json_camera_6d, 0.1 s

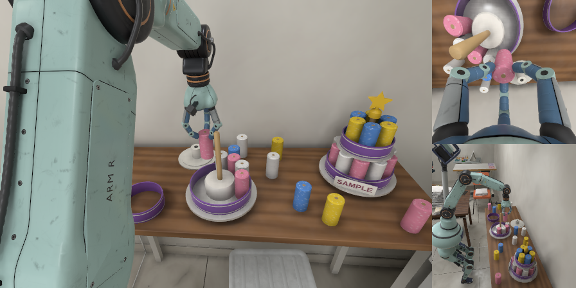R -34 -34 689, 7 83 55, -76 -31 57, 35, tips 0 -26 146, 21 12 145, -23 13 146. Base. Camera 559, -7 -83 -55
{"arm": {"position": [-0.034, -0.034, 0.689], "rotation": [-0.649, 0.457, -0.608, -0.757, -0.310, 0.575], "gripper": 0.035, "thumb": [0.000, -0.026, 0.146], "index": [0.021, 0.012, 0.145], "middle": [-0.023, 0.013, 0.146]}, "base": [0.000, 0.000, 0.000]}

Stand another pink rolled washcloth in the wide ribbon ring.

{"arm": {"position": [-0.033, -0.013, 0.702], "rotation": [-0.644, 0.459, -0.611, -0.761, -0.308, 0.571], "gripper": 0.020, "thumb": [0.000, -0.011, 0.140], "index": [0.004, 0.003, 0.137], "middle": [-0.004, 0.000, 0.136]}, "base": [0.000, 0.000, 0.000]}
